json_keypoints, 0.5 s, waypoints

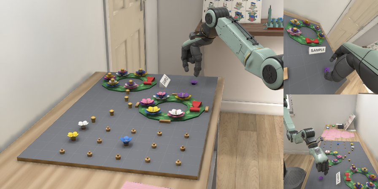R 556 -587 77, 2 -2 -100, 61 -79 3, 29, tips 19 23 149, 20 89 150, 8 52 89, -14 48 79. Camera 461 947 550, 18 -92 -35, -98 -18 -3
{"arm": {"points": [554.2, -584.0, 197.3, 541.5, -567.4, 76.7, 571.3, -606.1, 78.1], "thumb": [19.1, 22.8, 148.8], "index": [19.8, 89.2, 150.4], "middle": [8.2, 52.5, 89.1], "ring": [-13.5, 48.4, 79.4]}}

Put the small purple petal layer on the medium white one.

{"arm": {"points": [546.8, -597.8, 173.2, 537.5, -579.6, 52.4, 559.6, -623.7, 54.1], "thumb": [19.0, 23.0, 148.8], "index": [19.8, 89.3, 150.4], "middle": [8.2, 52.5, 89.2], "ring": [-13.5, 48.4, 78.9]}}
